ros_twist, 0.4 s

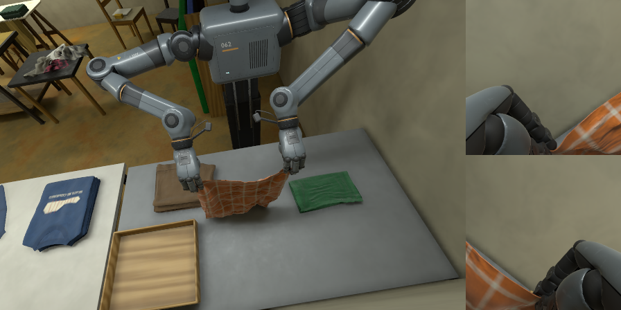R 539 -246 377, 18 -1 -98, 98 0 18, 0, tips 15 47 122, 24 53 126, 6 53 126, -13 48 121. L 544 50 383, 20 0 -98, -98 -2 -20, 0, tips 13 -44 123, 24 -49 125, 6 -54 126, -13 -48 121. Base. Camera 873 -119 999, -57 0 -82, 16 98 -10

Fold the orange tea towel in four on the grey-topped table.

right_twist: {linear: {x: 0.079, y: 0.000, z: -0.059}, angular: {x: -0.01, y: -0.13, z: 0.00}}
right_gripper: {position: 0.000}
right_thumb: {thumb_x: 0.000, thumb_y: 0.000, thumb_z: 0.000}
right_index: {index_x: 0.000, index_y: 0.000, index_z: 0.000}
right_middle: {middle_x: 0.000, middle_y: 0.000, middle_z: 0.000}
right_ring: {ring_x: 0.000, ring_y: 0.000, ring_z: 0.000}
left_twist: {linear: {x: 0.084, y: 0.004, z: -0.057}, angular: {x: 0.00, y: -0.14, z: 0.02}}
left_gripper: {position: 0.000}
left_thumb: {thumb_x: 0.000, thumb_y: 0.000, thumb_z: 0.000}
left_index: {index_x: 0.000, index_y: 0.000, index_z: 0.000}
left_middle: {middle_x: 0.000, middle_y: 0.000, middle_z: 0.000}
left_ring: {ring_x: 0.000, ring_y: 0.000, ring_z: 0.000}
cmd_vel: {linear: {x: 0.000, y: 0.000}, angular: {z: 0.000}}
